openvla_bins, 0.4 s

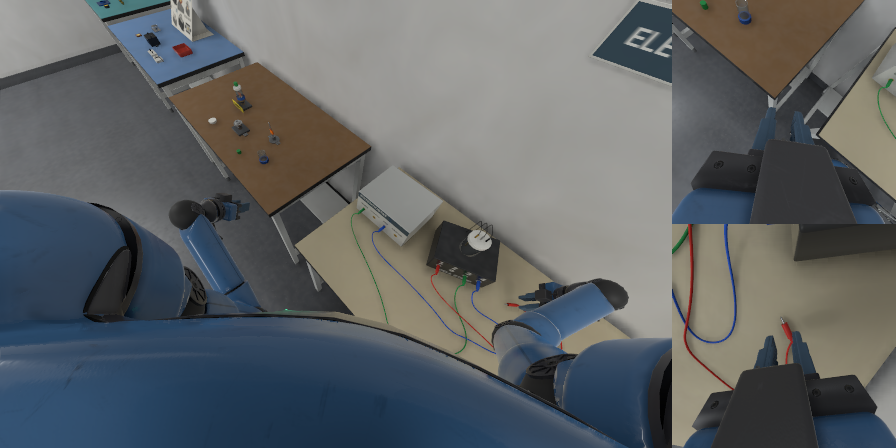R 656 275 777, -17 42 89, 34 -82 45, 24. L -324 -64 771, 20 -19 96, 95 26 -15, 24. Base. Camera 882, 0 -49 -87

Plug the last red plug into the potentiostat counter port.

135 133 134 128 123 119 66 128 128 128 128 128 128 66 128 128 128
